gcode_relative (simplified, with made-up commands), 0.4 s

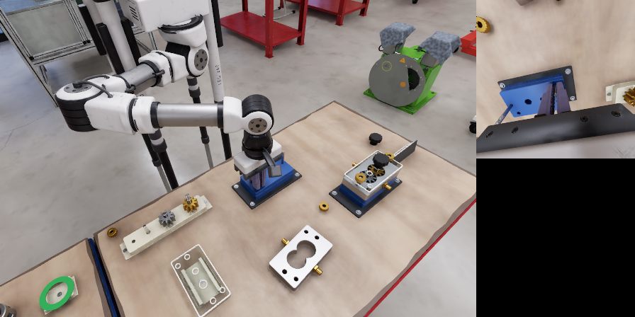R 635 -36 65, 0 0 -100, 2 -100 0, 6. Base. Camera 988 -297 615, -60 35 -72, 57 82 -7

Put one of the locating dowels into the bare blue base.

G91 G1 X0.0 Y0.1 Z-9.3 A0.0 B0.0 C0.0 S0.2
